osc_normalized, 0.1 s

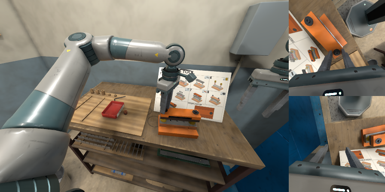R 590 -280 185, 0 0 -100, 11 99 0, 74. L 524 73 136, 0 0 -100, -96 29 0, 39. Base. Head 22 33. Camera 138 34 463, 77 31 -55, 37 -93 0

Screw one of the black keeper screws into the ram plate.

[0.000, 0.000, 0.000, 0.000, 0.000, 0.000, -0.16, 0.000, 0.000, 0.000, 0.001, 0.001, 0.354, 0.40, 0.000, 0.000, 0.000, 0.000, 0.000]
